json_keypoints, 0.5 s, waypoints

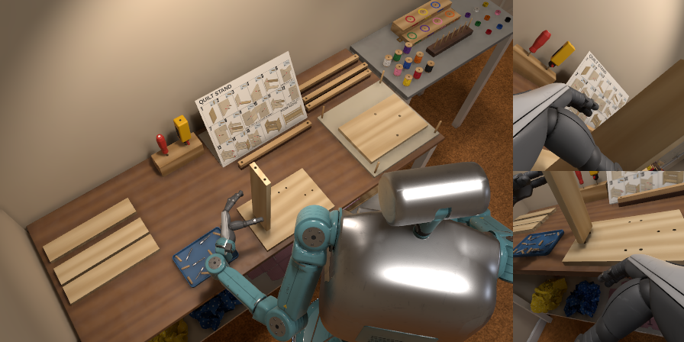R 158 193 873, -67 46 -58, 69 67 -27, 96, tips 15 -12 123, 21 104 125, 4 107 125. L 211 448 1020, 71 -70 3, -70 -71 3, 96, tips 15 12 123, 22 -106 124, 4 -107 125. Base. Camera -446 277 2397, 50 11 -86, 18 -98 -2
{"right": {"points": [238.9, 137.6, 943.1, 118.2, 153.9, 888.8, 198.7, 231.3, 857.3], "thumb": [15.1, -12.4, 122.9], "index": [21.2, 103.9, 124.8], "middle": [4.5, 106.7, 125.1]}, "left": {"points": [125.3, 532.4, 1016.3, 170.0, 406.9, 1021.4, 251.4, 489.5, 1018.2], "thumb": [15.4, 11.9, 123.1], "index": [21.6, -105.5, 124.3], "middle": [3.8, -106.6, 125.5]}, "base": [0.0, 0.0, 0.000]}

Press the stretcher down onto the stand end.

{"right": {"points": [238.8, 137.3, 943.2, 118.3, 153.8, 888.9, 198.5, 230.9, 857.4], "thumb": [15.3, -11.8, 123.0], "index": [21.2, 105.7, 124.2], "middle": [4.5, 106.6, 125.0]}, "left": {"points": [125.1, 532.2, 1016.3, 169.8, 406.7, 1021.4, 251.3, 489.3, 1018.3], "thumb": [15.4, 12.1, 123.4], "index": [21.5, -105.5, 124.3], "middle": [3.7, -106.8, 125.5]}, "base": [-64.3, -28.0, 0.086]}
